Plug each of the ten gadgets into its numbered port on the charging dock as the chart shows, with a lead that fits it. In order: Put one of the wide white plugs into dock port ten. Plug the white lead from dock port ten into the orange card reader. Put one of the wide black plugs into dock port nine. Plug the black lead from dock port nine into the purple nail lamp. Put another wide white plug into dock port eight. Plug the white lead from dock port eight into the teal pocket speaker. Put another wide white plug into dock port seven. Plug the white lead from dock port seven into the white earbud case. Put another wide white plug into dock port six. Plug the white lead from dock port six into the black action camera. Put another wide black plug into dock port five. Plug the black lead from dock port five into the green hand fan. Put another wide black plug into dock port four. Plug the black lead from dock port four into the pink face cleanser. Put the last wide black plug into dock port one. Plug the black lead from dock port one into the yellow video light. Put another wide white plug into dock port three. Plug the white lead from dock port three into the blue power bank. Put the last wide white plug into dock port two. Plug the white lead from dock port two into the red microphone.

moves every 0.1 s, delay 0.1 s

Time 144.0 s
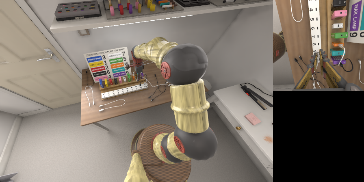C559 R504666381503600500475501597007e532544294

R500517499
R501511499
R501505499
R502502499
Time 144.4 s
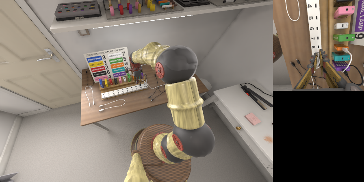C559 R502675381504600501475500597007e529547298

hold
R501499499
hold
hold
hold
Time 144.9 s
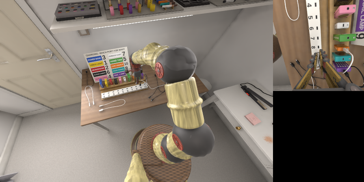C559 R502676381504600501475500597007e529547298

hold
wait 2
R499503498
R497507498
R496510498
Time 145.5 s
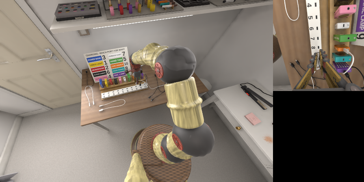C559 R502677381504600501475500597007e529548298

R496511499
R498511499
R499509498
R501506499
